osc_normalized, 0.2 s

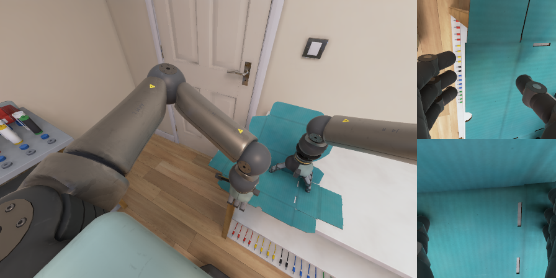R 614 -82 819, 13 -2 -99, -1 -100 2, 126, tips 0 -76 145, 23 74 147, 0 74 147, -23 75 146. L 444 71 830, 35 0 -94, 94 -1 35, 67, tips 0 43 145, 23 -42 147, 0 -42 147, -23 -42 147. Base. Head 29 43. Camera 124 41 1393, 63 36 -69, 49 -87 0

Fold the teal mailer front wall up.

[0.001, -0.002, -0.001, 0.000, 0.000, 0.000, -1.00, 0.000, 0.000, 0.000, 0.000, 0.000, 0.000, 0.000, 0.000, 0.000, 0.000, -0.006, 0.003, 0.115, -0.009, -0.078, 0.000, 0.000, 0.000, -0.07, 0.000, 0.000, 0.000, 0.000, 0.000, 0.000, 0.000, 0.000, 0.000, 0.000, 0.000, 0.000, 0.000, 0.000, 0.000, 0.000, 0.000]
